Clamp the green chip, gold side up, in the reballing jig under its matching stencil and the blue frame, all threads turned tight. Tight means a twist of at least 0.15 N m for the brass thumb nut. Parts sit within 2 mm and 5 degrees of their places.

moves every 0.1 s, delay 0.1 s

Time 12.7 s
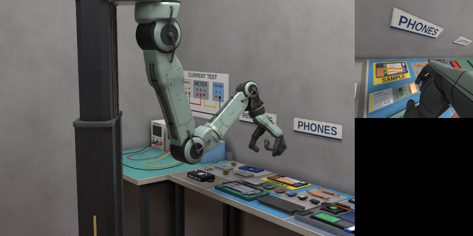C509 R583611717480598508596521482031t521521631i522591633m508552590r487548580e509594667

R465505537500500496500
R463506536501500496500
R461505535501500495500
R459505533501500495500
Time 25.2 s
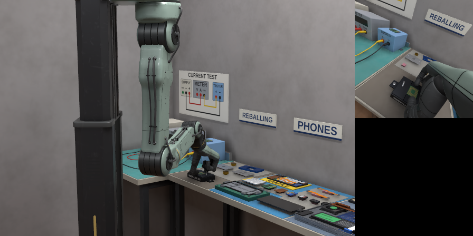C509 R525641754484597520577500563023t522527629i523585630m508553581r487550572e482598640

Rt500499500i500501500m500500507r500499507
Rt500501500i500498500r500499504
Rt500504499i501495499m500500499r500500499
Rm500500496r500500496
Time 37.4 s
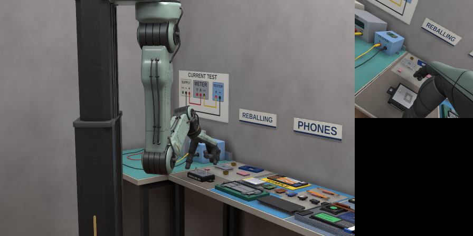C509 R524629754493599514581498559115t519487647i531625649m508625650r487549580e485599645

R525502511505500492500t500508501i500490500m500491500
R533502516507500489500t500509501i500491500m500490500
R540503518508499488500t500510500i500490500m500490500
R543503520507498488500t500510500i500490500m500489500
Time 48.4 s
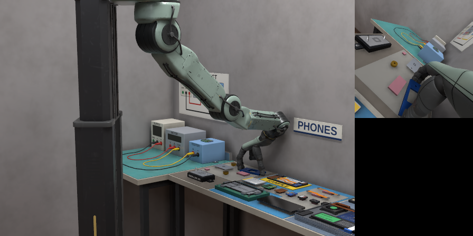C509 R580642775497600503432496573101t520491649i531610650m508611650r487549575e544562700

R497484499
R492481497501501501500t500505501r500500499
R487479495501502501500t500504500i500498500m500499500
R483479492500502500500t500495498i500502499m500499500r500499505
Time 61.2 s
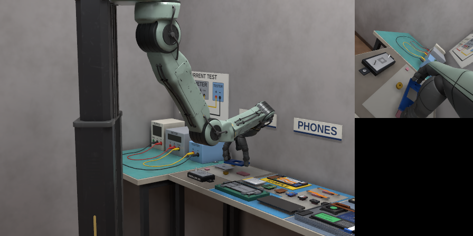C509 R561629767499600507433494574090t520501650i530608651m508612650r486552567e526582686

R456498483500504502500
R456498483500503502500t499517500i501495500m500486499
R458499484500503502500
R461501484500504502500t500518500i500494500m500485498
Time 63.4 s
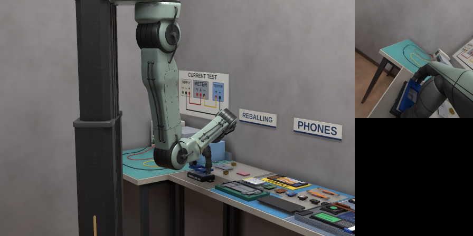C509 R523632752494599510445489583090t519500649i531607650m508611650r486552567e495598660

R500508500
R500507500
R500506500
R500504500
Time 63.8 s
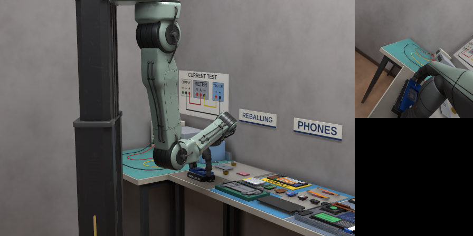C509 R523635752494599510445489583090t519500649i531607650m508611650r486552567e494598659

R500502500
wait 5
Rt501509501i500497500m500493500
Rt500499500i500499500m500499500
Ri500501500m500501500
hold
Rt500499500i500502500m500502500
Ri500502500m500502500
Rt500495500i500507500m500506500r500500501
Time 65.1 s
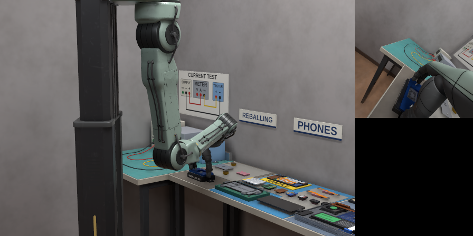C509 R523636752494599510445489583093t519498649i531608650m507612650r486552567e494598659

Ri500511500m500508500r500498505
R500501500t500498500i500511499m501507500r500499506
Ri500508499m501502500r500499506
Ri500500499m500499500r501499506
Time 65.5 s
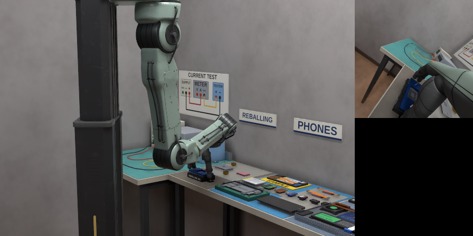C509 R523636752494599510445489583107t519494649i531620650m508620650r486551573e494598659

Ri500497500r501498505
Rm500499500r500498504
hold
Rt501499500
R500496500r500500501
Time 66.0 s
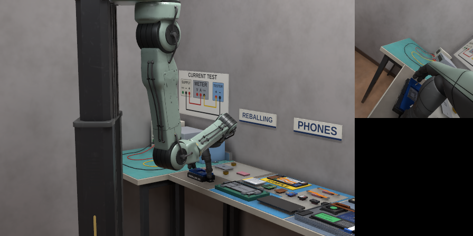C509 R523636752495599510445489583105t519495649i531619650m508619650r486548579e494598659

R500490500
R502488502502501499500t500504500i500496500m500497500
R505490506505503496500t500508500i500492500m500494500
R508492511506504494500t500510500i500490500m500491500
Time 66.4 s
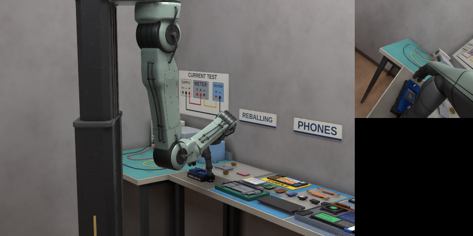C509 R524633753495599511445488583104t520495649i531617650m508618650r486548580e494598659

R511495514507505494500t500510500i500490500m500490500
R515496518507505495500t500510500i500490500m500489500
R517497521507505495500t500511500i500490500m500489500
R519497523506505495500t500511500i500489500m500489500
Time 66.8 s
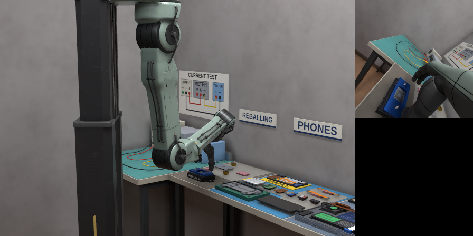C509 R529630759505598521450484585078t520508649i531604650m508606650r486548580e494598659

R520498524506504496500t500510500i500489500m500489500
R521499525505504497500t500509500i500489500m500490500
R521501525504505498500t500509500i500490500m500490500
R521501525503504499500t500509500i500495500
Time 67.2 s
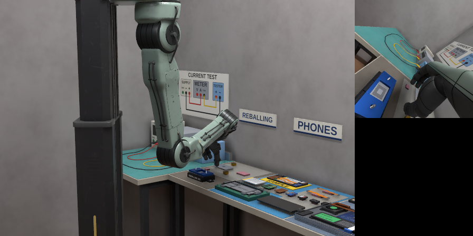C509 R538629771512595528455480587051t520520649i531590650m508591650r486548580e498597664

R521501525502504500500t500508500i500495500m500494500
R522501526501504501500t500503500i500496500m500495500
R521503526500504501500t500499500i500499500m500499500
R521503526498504502500t500505499i500497500m500496499r500500499
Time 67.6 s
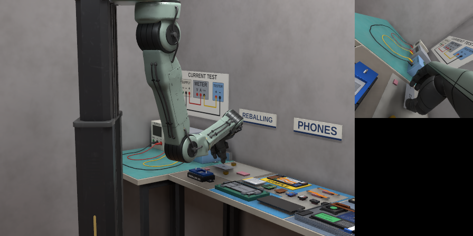C509 R548630782513594530460477589034t520530649i531582650m508583650r486548580e505594673

R521504526496504503500t500501500i500499500m500499500r501500500
R520505525494504504500t500503499m500498499
R519506523493504505500t499500500m500501500
R517505521492503505500
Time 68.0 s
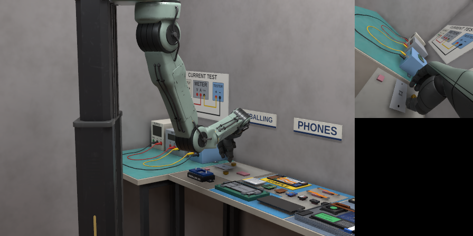C509 R557632794510597523467481593030t520532648i531580650m508580650r487548580e514587686

R514505518491503505500r499500500
R511505514491503505500
R508505510492502504500
R506504507494501503500
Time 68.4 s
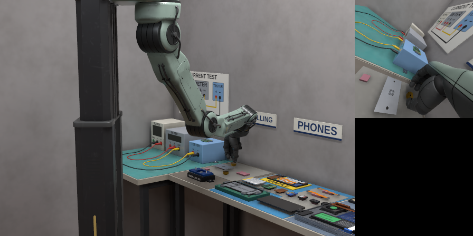C509 R563635802502600509472492596030t519532648i531581650m508581650r486548580e524576700

R503502504496501502500
R501501501498501501500
hold
hold
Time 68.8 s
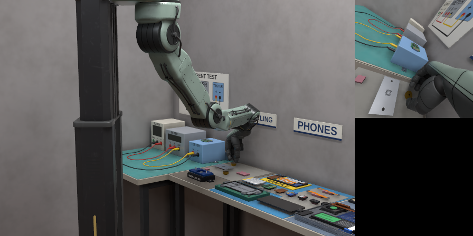C509 R564636803499600502474498597030t519532648i531581650m508581650r486548580e527570705

hold
hold
hold
R500504500
R500508500
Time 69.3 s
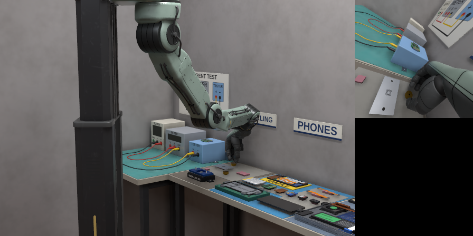C509 R564636803499600502474498597030t519532648i531581650m508581650r486548580e527571705

R500509500
R500507501
R500506500
R500504500
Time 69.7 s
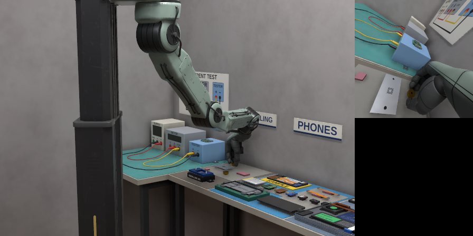C509 R564640804499600502474498597030t519532648i531581650m508581650r486548580e528570706

R500502500
R500501500
Rt501500500
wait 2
Rt500503500i500497500m500497500
Rt500504500i500495500m500495500
R500501500501499500500i500495500
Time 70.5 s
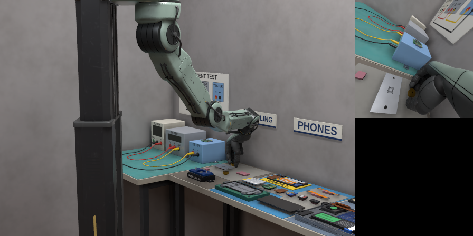C509 R564641803499600502474498597029t519532648i531580650m508580650r486548580e528570706

Rt500504500i500495500m500495500
R500501500500500500500t500504500i500495500m500495500
Rt500504500i500495500m500495500
Rt500499500i500500499m500495500
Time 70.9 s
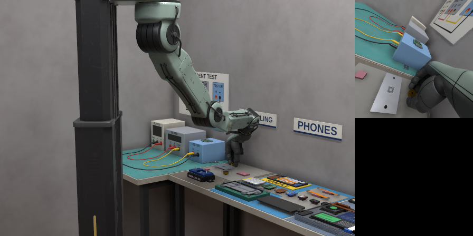C509 R564641803499600502473498596019t519535649i531574650m508574650r486548580e528569706

Rt500501500i500498500m500499500
Rt501506499i500497499m500499499r500500499
Rt501510498i499495499m500498498r500500496
hold
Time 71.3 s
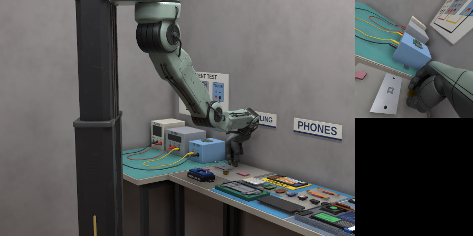C509 R564641804499600502473498596018t519535649i531572650m508572650r486548580e528569706

Ri499495499m500497499r500500496
Rr500500497
Rr500500497
Rr500501497
